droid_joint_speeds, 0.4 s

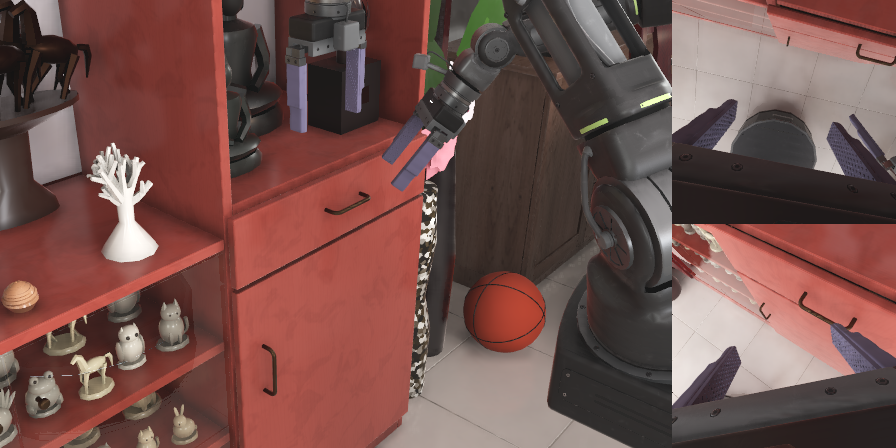R joints 53 52 63 106 -69 36 -7, 612 -142 160, 41 41 -82, 71 -71 0, 110. L joints -32 44 -21 63 -5 80 17, 594 63 315, 0 0 -100, 0 -100 0, 110. Torso joints 502. Camera -125 888 681, 58 -68 -45, -76 -65 1

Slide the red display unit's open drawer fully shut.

done
